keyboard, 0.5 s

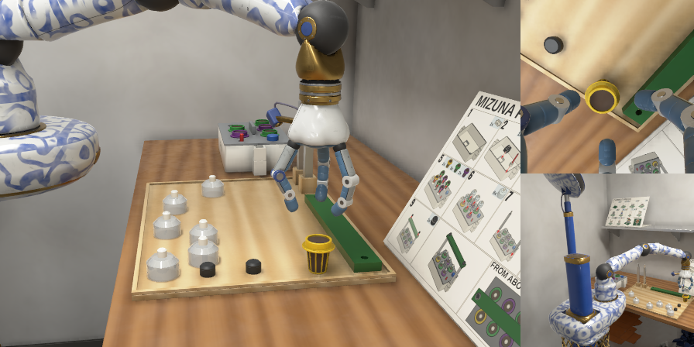R 85 275 804, 0 100 0, 96 0 26, 59, tips 0 -37 146, 32 19 147, -32 19 146. Base. Camera 394, 0 28 96, 100 0 0

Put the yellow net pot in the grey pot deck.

> d3 f10 s11 x1
